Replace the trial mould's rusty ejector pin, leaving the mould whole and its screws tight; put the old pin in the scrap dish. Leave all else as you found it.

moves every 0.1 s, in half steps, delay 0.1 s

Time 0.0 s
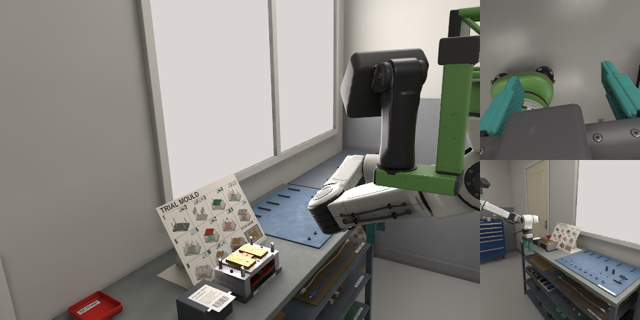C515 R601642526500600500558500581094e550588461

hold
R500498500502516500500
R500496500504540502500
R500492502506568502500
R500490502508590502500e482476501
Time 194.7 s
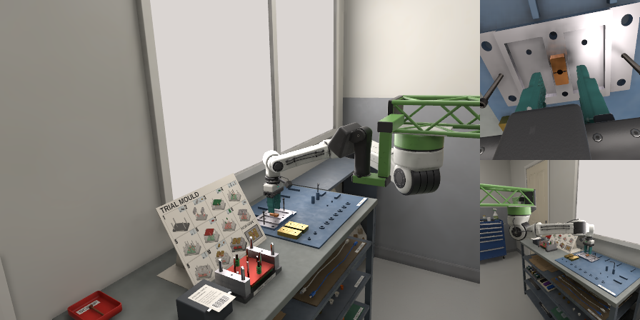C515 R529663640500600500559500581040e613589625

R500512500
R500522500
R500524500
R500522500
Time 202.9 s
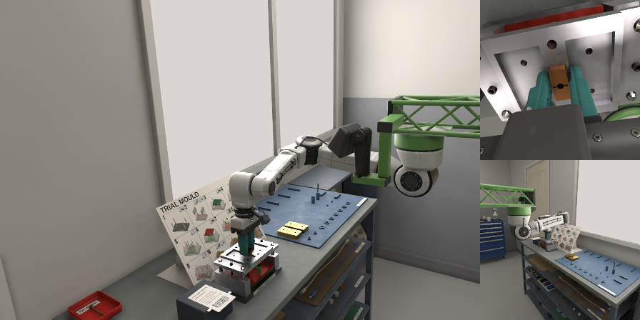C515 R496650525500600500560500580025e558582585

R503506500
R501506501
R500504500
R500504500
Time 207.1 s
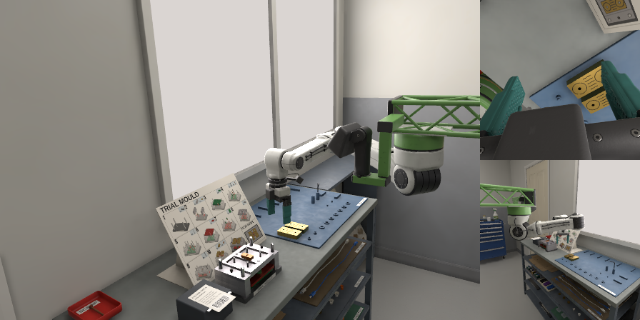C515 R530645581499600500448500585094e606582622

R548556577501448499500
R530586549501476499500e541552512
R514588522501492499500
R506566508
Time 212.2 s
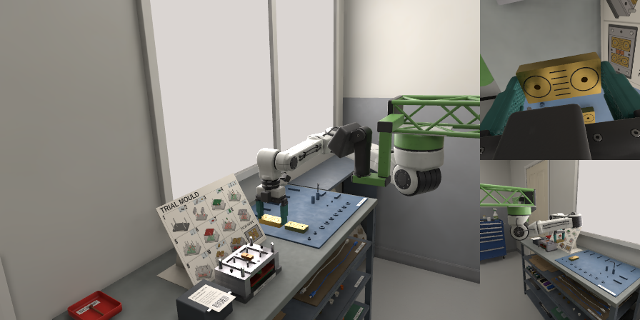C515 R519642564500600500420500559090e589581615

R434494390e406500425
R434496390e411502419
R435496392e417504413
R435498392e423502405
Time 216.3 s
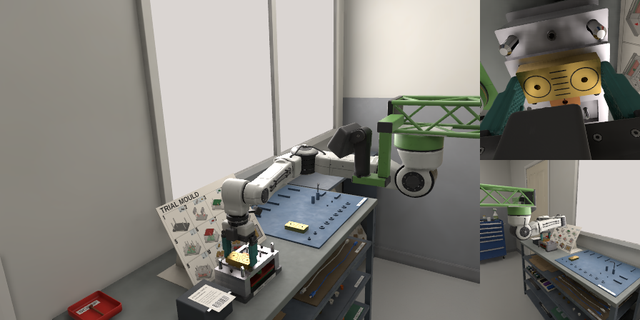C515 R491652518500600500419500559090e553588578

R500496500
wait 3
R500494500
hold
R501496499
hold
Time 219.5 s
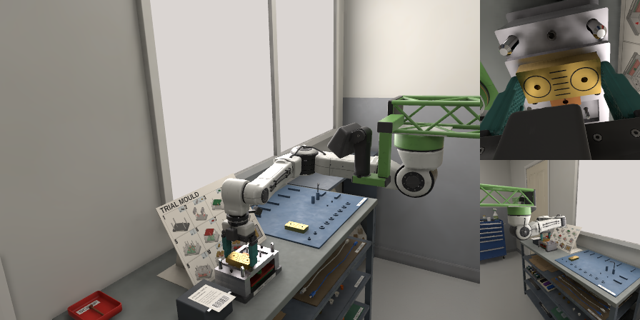C515 R491652518500600500420500560090e553589578

hold
R503496500
hold
R501496501
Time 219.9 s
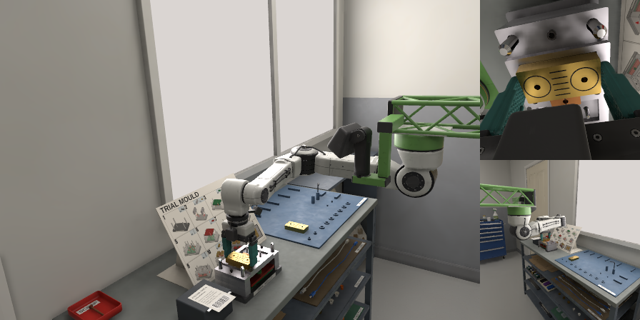C515 R491652518501600501420500560090e552589577

R499496501
R497496500
hold
R499494499
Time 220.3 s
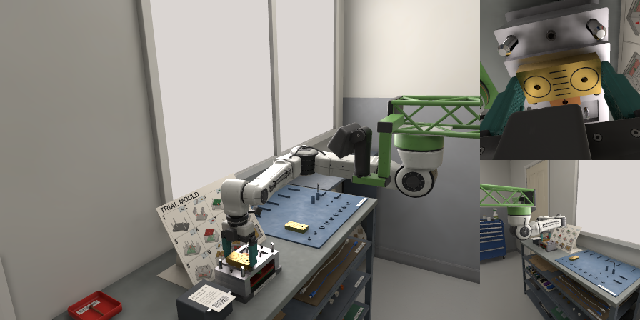C515 R490652518501600500420501560090e552589577

R500496497
hold
R503496497
hold
R503496500
hold
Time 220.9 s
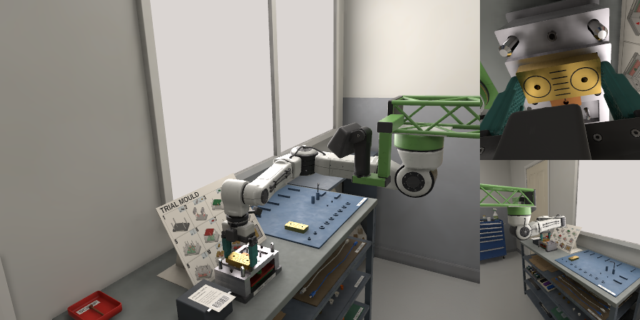C515 R491652518501600501420500560090e552589577

R501496501
R500498500
R500500500
R500502500
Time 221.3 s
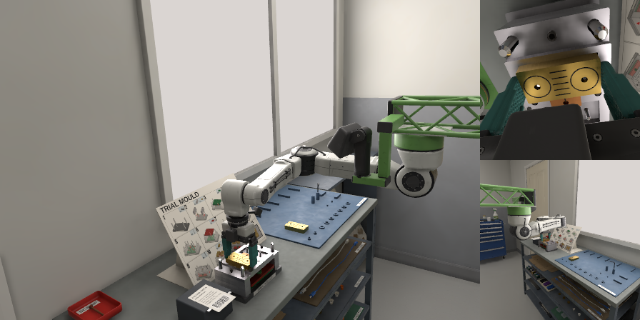C515 R491653518501600500420500560090e552589577

R500502500
hold
hold
R501502499500500500510
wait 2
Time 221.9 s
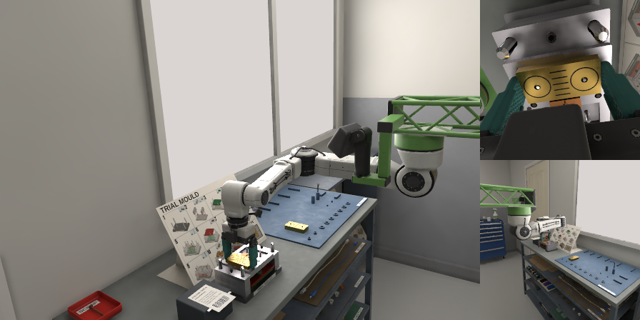C515 R491654518500600501420500560090e552590577

hold
hold
hold
R504472507
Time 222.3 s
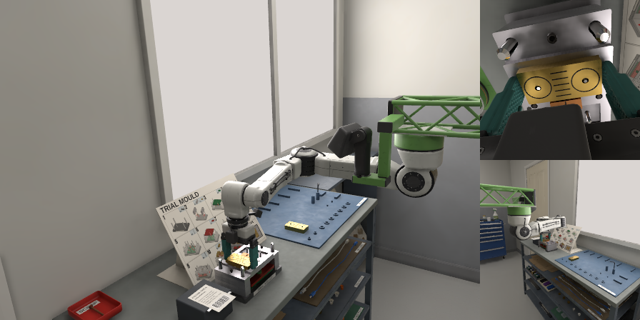C515 R491654518501600501420500560094e552590577

R512448520
R532450553e533466552
R553472583e555474581
R563486601e570482594
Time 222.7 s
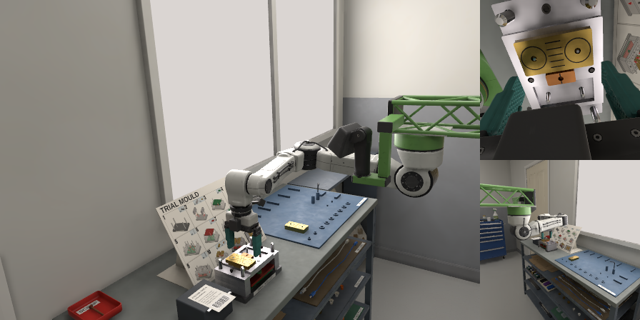C515 R495646525500600501420500560094e556586582

R566494604e579492594
R568498605e580500587
R568500605e584500580
R566502604e593496574
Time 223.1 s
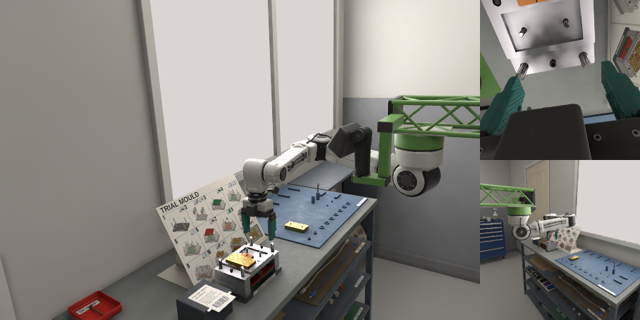C515 R509645547500600500420500560094e571583602

R568500605500498500500e598498568
R566498604e598500560
R566498604e600504553
R566500604e600504544
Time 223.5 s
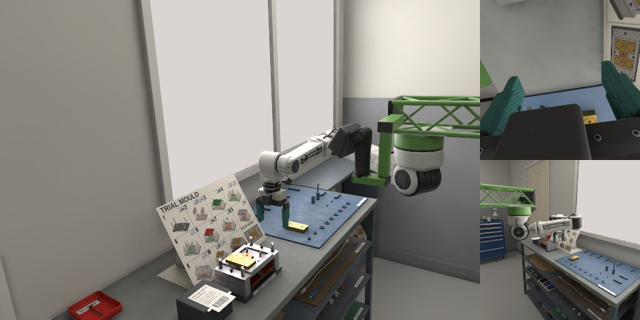C515 R523645569500600500419499559094e592583617

R568500605e605500538
R566500604e602500530
R566502604e596502521
R565510602e595512517
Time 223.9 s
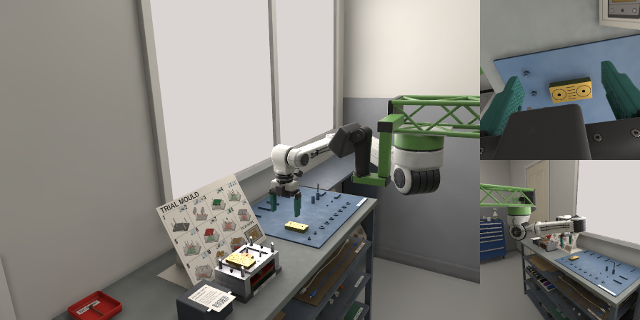C515 R537645591500600500419500559094e614584625

R561526595e584520512
R545558572e559536508
R529586542e537552505
R513584518e514548503
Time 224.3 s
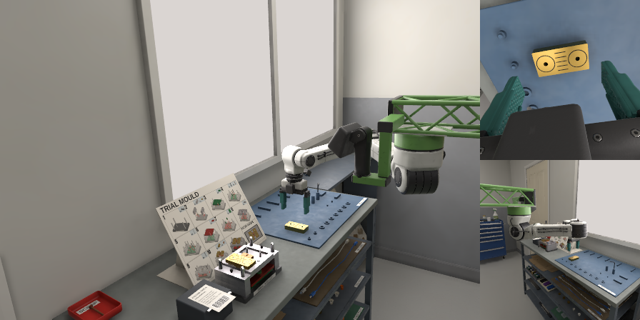C515 R548654609500600500419500559094e631588628

R504564507
R500532500
hold
R500500500
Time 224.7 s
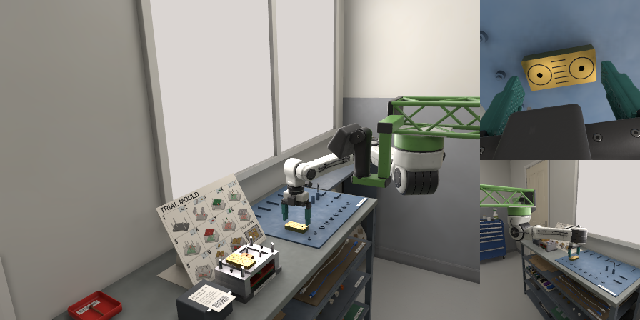C515 R549665610500600500419500559094e633597628

R500500500
R500502500
R500512500
R499526499
R499530499e493512499
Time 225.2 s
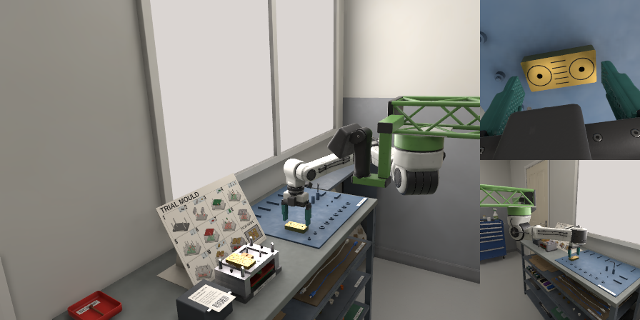C515 R549666610500600500419500559094e633597628

R500524500
R500512500
hold
hold
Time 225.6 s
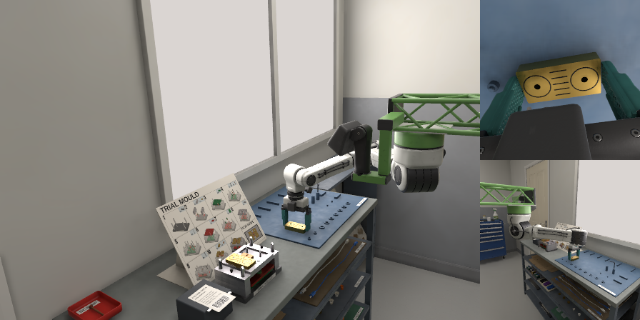C515 R549671610500600500419500559094e633600628

hold
R500500500500502500460
R500500500500502500460
R500500500500500500460
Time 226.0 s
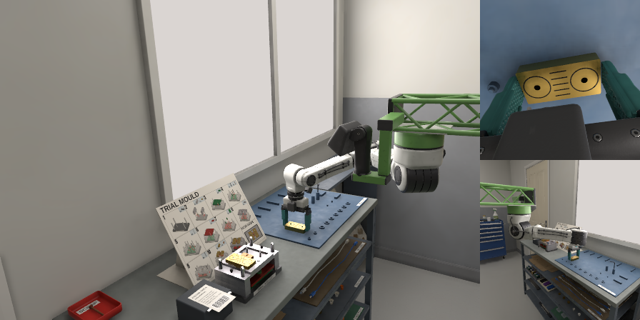C515 R549671610500600500420500560094e632600628

hold
R500498500500500500460
R500498500500500500490
R500498500500500500490
R500498500500500500490
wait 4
R500470500
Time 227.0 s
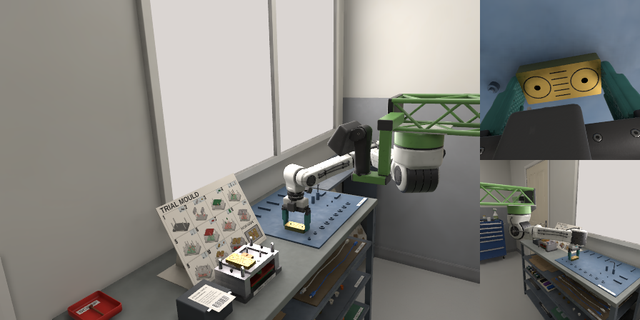C515 R549671610500600500420500560090e632600628

R500436500
R500400500
R499380496e501430499
R484388473e482430496
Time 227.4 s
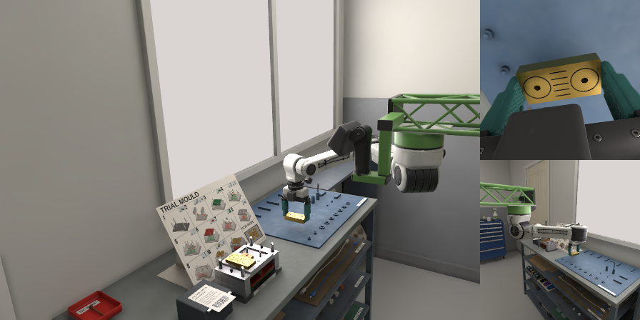C515 R549657610500600500420500560090e633594628

R465412447e456444493
R448450419e426464490
R438476400e408482486
R434492390e401494481
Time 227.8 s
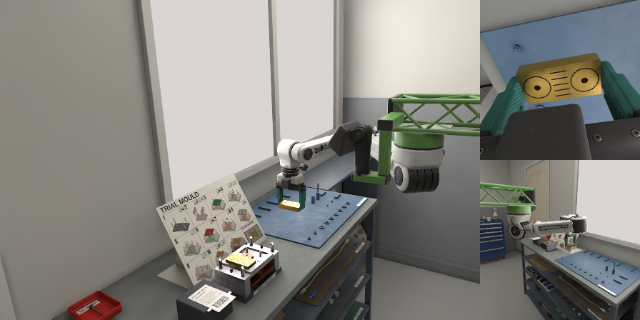C515 R541642598500600500420500560090e625582627

R435494392e399492474
R437496393e398494467
R435496392e395496459
R434496393e396496452
